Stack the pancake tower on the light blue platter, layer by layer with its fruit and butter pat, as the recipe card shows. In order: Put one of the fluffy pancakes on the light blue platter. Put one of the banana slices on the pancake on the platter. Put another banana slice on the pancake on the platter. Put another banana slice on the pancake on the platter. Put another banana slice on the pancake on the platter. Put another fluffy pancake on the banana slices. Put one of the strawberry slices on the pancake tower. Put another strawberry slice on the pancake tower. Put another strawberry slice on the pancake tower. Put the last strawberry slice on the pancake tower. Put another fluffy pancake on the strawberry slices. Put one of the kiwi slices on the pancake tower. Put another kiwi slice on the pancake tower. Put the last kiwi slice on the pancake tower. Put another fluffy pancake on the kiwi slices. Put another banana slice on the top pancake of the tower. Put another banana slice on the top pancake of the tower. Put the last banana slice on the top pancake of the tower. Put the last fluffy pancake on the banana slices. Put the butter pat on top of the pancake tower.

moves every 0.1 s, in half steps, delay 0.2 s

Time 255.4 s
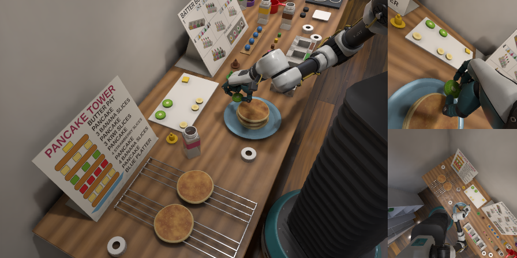C551 R535704448500600500415500553022t516521606i517571608m506544572r490540565l479539558e625673473

hold
hold
R499498497
hold
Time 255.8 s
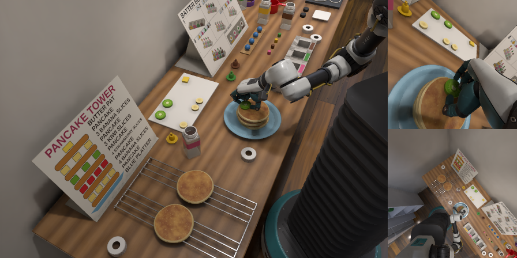C551 R541710446500600500415500553022t516521606i517571608m506544572r490540565l479539558e633676467

hold
hold
R497498496
R495500496
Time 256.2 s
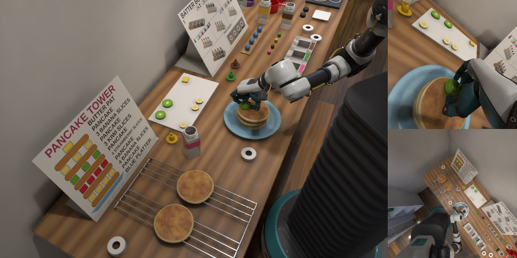C551 R541710446500600500415500553022t516521606i517571608m506544572r490540565l479539558e633676467

hold
hold
hold
Ri500498500
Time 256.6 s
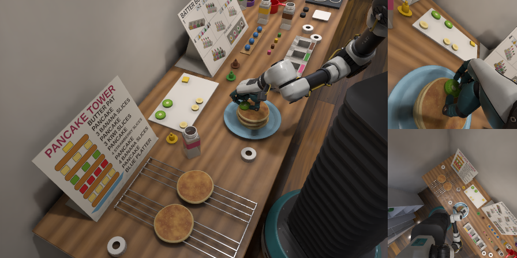C551 R540710446500600500415500553022t516521606i517571608m506544572r490540565l479539558e633677466

Rt500498501i500502501m500500501
Rt499495502i499506501r500500501l500500501
Rt499494502i499508501m500500502
Rt499495501r500500501
hold
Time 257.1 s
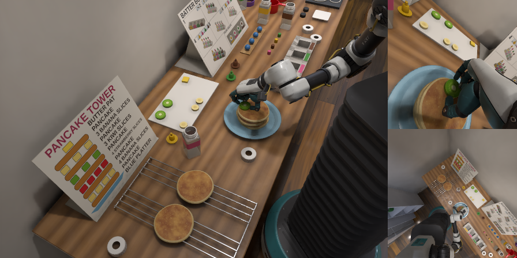C551 R540710446500600500415500553029t516516608i516576609m506544573r490540565l479539559e633677466

R496488498t500499500
R486464502
R462448506
R427454514
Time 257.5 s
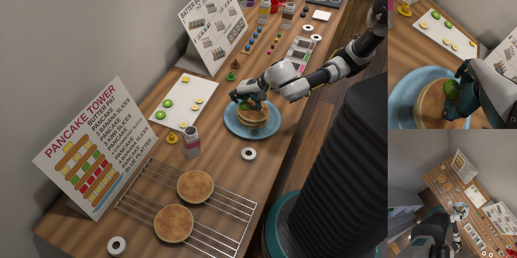C551 R540708446500600500415500553033t516514608i516579609m506544574r490540566l479539559e632676467

R398476522
R381492525
R377502525
R380510524
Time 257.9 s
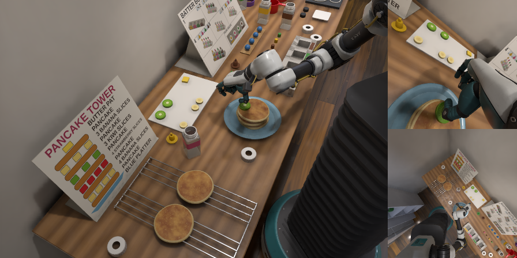C551 R526703449500600500415500553033t516514608i516579609m506544574r490540566l479539559e619674472

R381516525
R383520526
R383524526
R383526526
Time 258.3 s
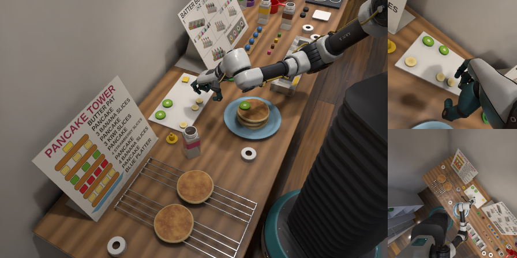C551 R500706455501600500415501553033t516514608i516579609m506544574r490540566l479539559e597672464

R389526524
R396528523
R404530520
R423538517
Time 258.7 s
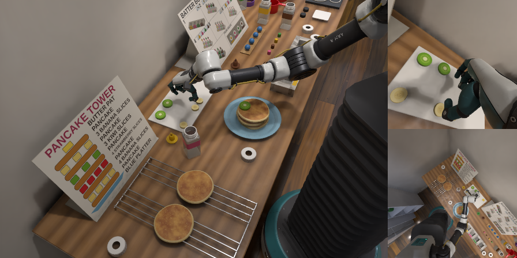C551 R478711460501600499415501553033t516514608i516579609m506544574r490540566l479539559e580668453

R445542509
R471532504
hold
hold
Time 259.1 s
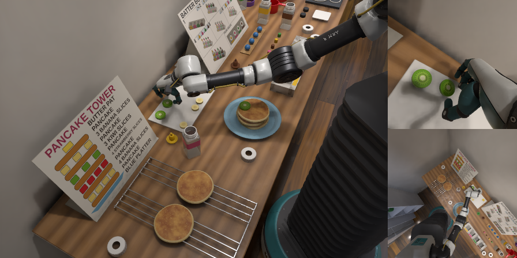C551 R466718463501600499415501553033t516514608i516579609m506544574r490540566l479539559e567660443

R505498498
hold
R505506498t501505498i501495498
R506522496
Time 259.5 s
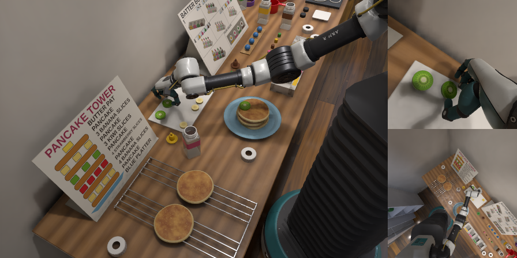C551 R466719463500600500415500553033t516514608i516579609m506544574r490540566l479539559e567660443

R508530497501500503500t501505498
Rt500505499i500495500
R504504500t500504500i500495500
hold
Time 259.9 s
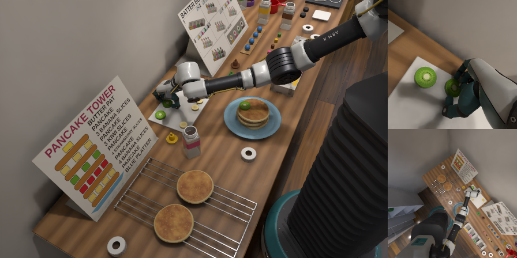C551 R466723463499600500415499553024t517519606i516574607m506544574r490540566l479539559e567661442

Ri501495500
R505500498t500503500
Rt500502500i500499500
Rt500500499i500498500m500500499
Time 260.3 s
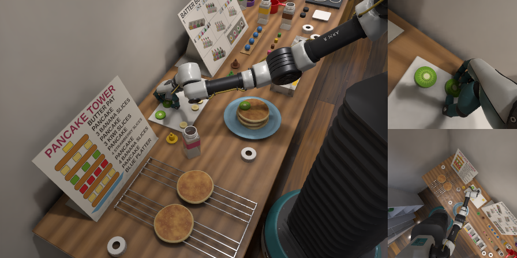C551 R466723463499600500415499553022t516520607i517571608m506544574r490540566l479539559e567661442

R510488498r500500499l500500499
R520462494500498500500m500500498
R537442487500496500500t500501500
R561442478500494500500
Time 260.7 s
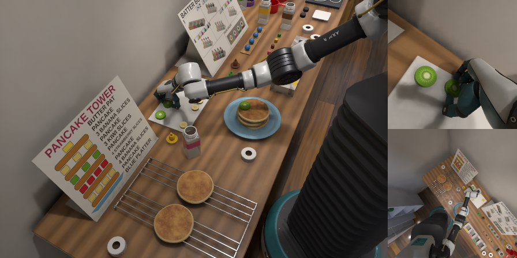C551 R468722462499600500415499553022t517520606i517571608m506544573r490540565l479539559e569663444

R580454472500492500500
R599464465498490499500
R609466461498490499500
R620468458499490497500
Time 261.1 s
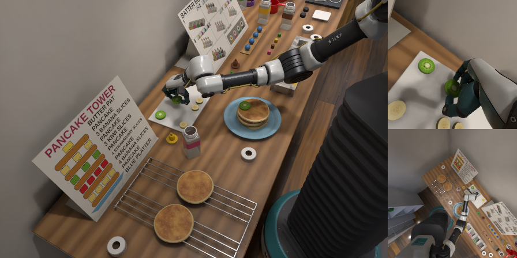C551 R478713459498600501413498549022t517520607i517571608m506544572r490540565l479539558e580669451

R623468457499490497500
R621470456499488497500
R621472456499488497500
R622474454501488498500
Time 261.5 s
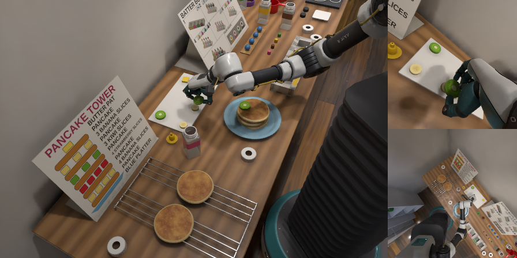C551 R503707450499600500410499543022t517520607i517571608m506544572r490540565l479539558e602674465

R622476454500488500500
R624482455498488499500
R624488455499488497500
R622502454499490497500
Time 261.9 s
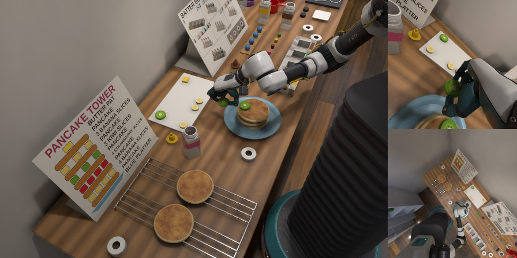C551 R526703443498600500407498536022t517520607i517571608m506544572r490540565l479539558e619675470

R614516457501490498500
R584532467501492498500
R548542479
R516536490
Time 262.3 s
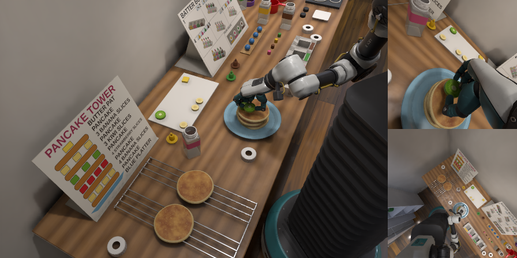C551 R547705436499600500404499530022t517520607i517571608m506544572r490540565l479539558e642679458

R502520496
R498504499
hold
hold
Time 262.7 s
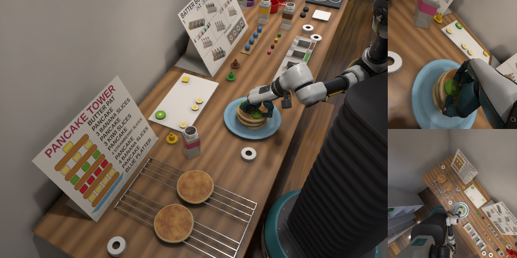C551 R549710435499600500404499529022t517520607i517571608m506544572r490540565l479539558e646679456

hold
Rt500499501i500501500
Rt499495502i499506501m500500501r500500501l500500501
Rt499494502i499508501m500500502
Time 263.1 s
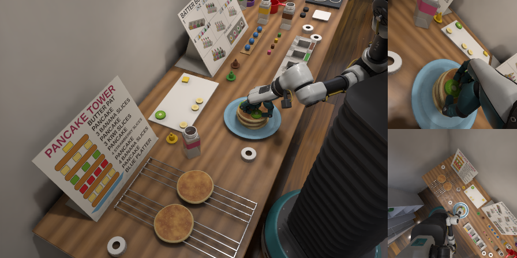C551 R549710435499600500404499529022t517520607i517571608m506544572r490540565l479539558e646679456

Rt499495501i499507501
hold
R496490498
R485468499
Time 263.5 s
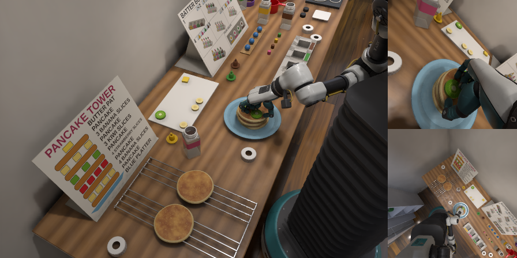C551 R549710435500600500404499529032t516514609i516579610m506544574r490540566l478539559e646679456

R463450502499498502500
R426454507
R396474513500496500500
R377490516
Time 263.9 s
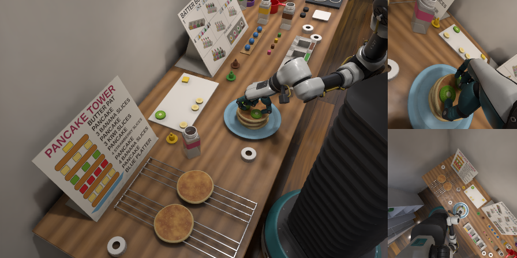C551 R543704436499600500404499528033t516514608i515580610m506544574r490540566l478539559e637678461

R374500517501496498500
R375506516
R378510515500496500500
R380514516
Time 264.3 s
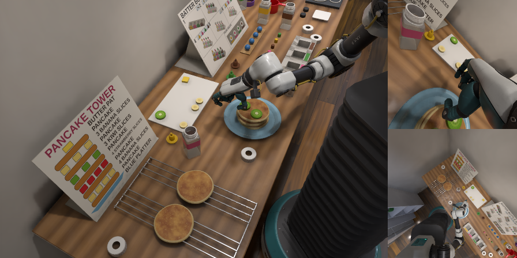C551 R519704439500600500403500526033t515514608i515580610m506544574r490540566l478539559e614677466

R380518516501496503500
R380520516
R380522516501496503500
R380520516499496502500
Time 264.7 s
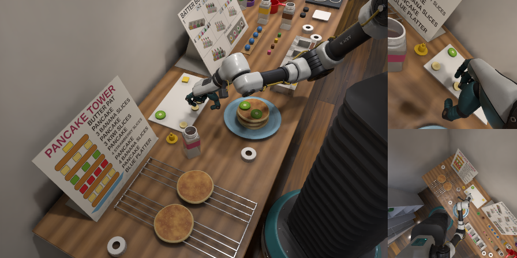C551 R499707442500600500403500524033t515514608i515580610m506544574r490540566l478539559e601676461

R384520515
R392522513501496503500
R402524511
R421530509
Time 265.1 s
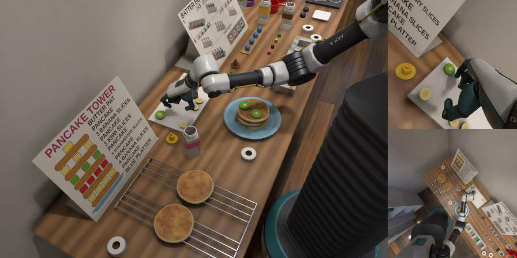C551 R474712446501600499403501522033t515514608i515580610m506544574r490540566l478539559e578669447

R437538506502498501500
R464534501
R486518498
hold
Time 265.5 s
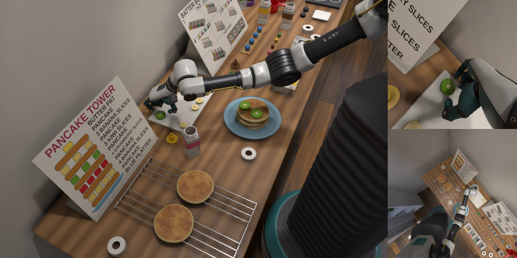C551 R460718448501600499402501521033t515514608i515580610m506544574r490540566l478539559e564658438

hold
hold
hold
hold
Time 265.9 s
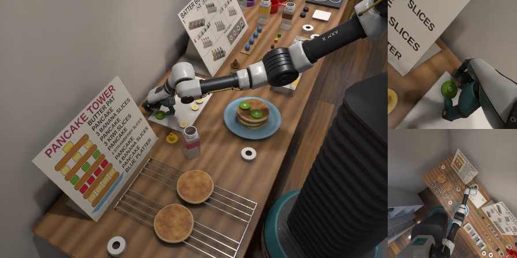C551 R460719447500600500402500521033t515514608i515580610m506544574r490540566l478539559e563658437

R504496500
R506494501
hold
hold
hold
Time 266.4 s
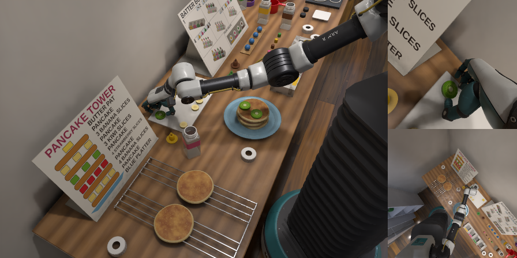C551 R460719447500600500402500521033t515514608i515580610m506544574r490540566l478539559e564658437

R504514497t500503498i500498498
R504528497t501505498i501495498
R504526497t501505498
Rt501505499i501496499
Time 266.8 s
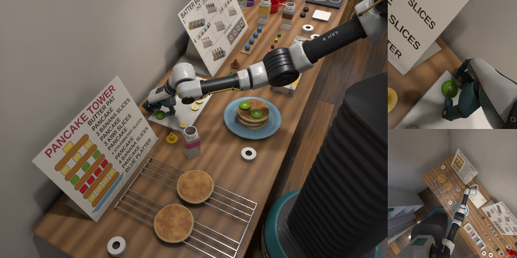C551 R461722447500600500402501521029t516516607i516578608m506544574r490540566l478539559e563658436

R504498500t501504500i501495500
hold
Rt500503500i500495500
Ri500495500
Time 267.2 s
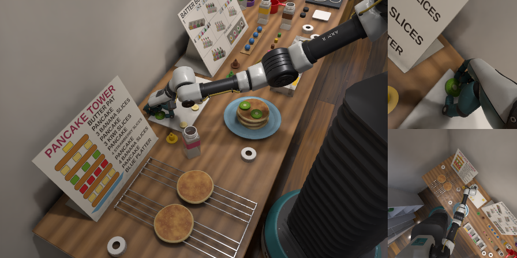C551 R460723447500600500402500521023t517520607i517573607m506544574r490540566l478539559e563657436

hold
R504494500t500499500i500499500
R513472500t500500499i500498500m500500499r500500499l501500499
R525446499
R548436496m500500498
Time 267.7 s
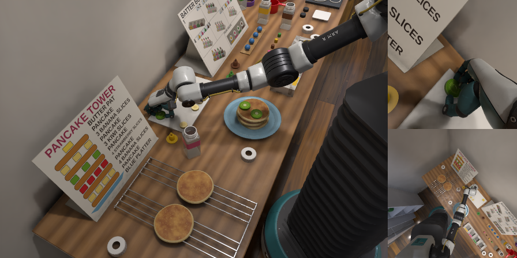C551 R461723447500600500402500521023t517520607i517571608m506544574r490540566l478539559e564658436

R570446493499502502500t500501500
R586458492
R600458490500502500500
R612460489501502498500
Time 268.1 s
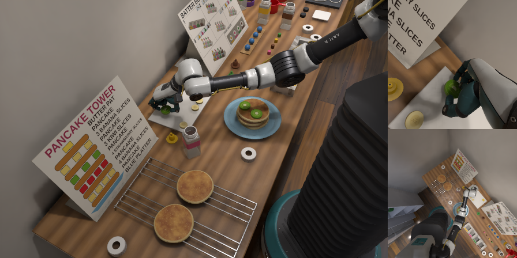C551 R470714447499600500402499522022t517520606i517571608m506544572r490540565l479539558e577668447

R621464489499504497500
R621468487498504499500
R623472488498504499500
R623478488r500501499
